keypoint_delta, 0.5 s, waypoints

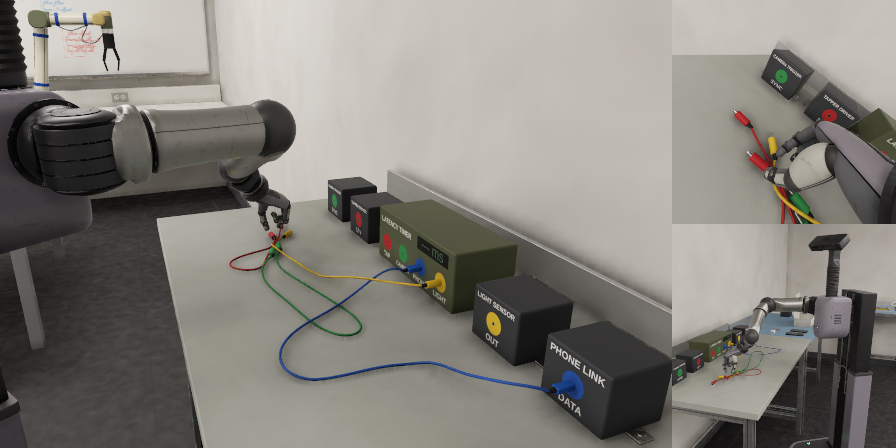R -152 432 1211, -12 96 25, 91 0 42, 9, tips 12 24 105, 13 55 105, 5 36 62, -8 34 55. Base. Camera 1292, 0 33 94, 100 1 0

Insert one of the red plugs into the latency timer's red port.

R492521521504501496504501496t500500500i499500500m500500501r500500500 B500500500
